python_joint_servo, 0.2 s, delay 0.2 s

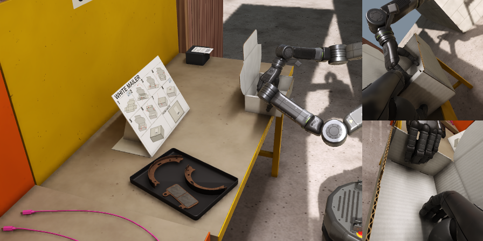R joints 70 18 -54 70 70 -69 -23, 608 -34 817, 1 0 -100, 47 88 0, 50, tips 14 15 124, 20 80 125, 4 81 125, -13 82 122, -27 83 109. L joints 57 29 -32 76 88 -80 -70, 577 142 832, 20 -23 -95, 2 97 -23, 4, tips 14 -47 120, 21 -64 124, 4 -66 123, -12 -67 121, -27 -70 109. Torso joints 213. Base. Camera 264 1812 1810, 35 -78 -52, -92 -39 -5
right.servo_j([1.213, 0.320, -0.944, 1.230, 1.219, -1.202, -0.406])
right.gripper.move(0.050)
right.move_thumb(0.014, 0.015, 0.124)
right.move_index(0.020, 0.080, 0.125)
right.move_middle(0.004, 0.081, 0.125)
right.move_ring(-0.013, 0.082, 0.122)
right.move_little(-0.027, 0.083, 0.109)
left.servo_j([0.988, 0.514, -0.557, 1.324, 1.543, -1.390, -1.218])
left.gripper.move(0.004)
left.move_thumb(0.014, -0.047, 0.120)
left.move_index(0.021, -0.064, 0.124)
left.move_middle(0.004, -0.066, 0.123)
left.move_ring(-0.012, -0.067, 0.121)
left.move_little(-0.027, -0.070, 0.109)
torso.move(0.213)
base.move(0.000, 0.000, 0.000)

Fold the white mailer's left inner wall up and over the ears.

right.servo_j([1.197, 0.322, -0.953, 1.224, 1.212, -1.195, -0.414])
right.gripper.move(0.052)
right.move_thumb(0.015, 0.014, 0.124)
right.move_index(0.021, 0.080, 0.125)
right.move_ring(-0.013, 0.083, 0.122)
right.move_little(-0.027, 0.084, 0.109)
left.servo_j([0.934, 0.506, -0.481, 1.284, 1.650, -1.374, -1.298])
left.gripper.move(0.000)
left.move_thumb(0.021, -0.072, 0.107)
left.move_index(0.020, -0.050, 0.119)
left.move_middle(0.004, -0.060, 0.122)
left.move_ring(-0.012, -0.058, 0.118)
left.move_little(-0.027, -0.067, 0.109)
base.move(0.000, 0.000, -0.001)
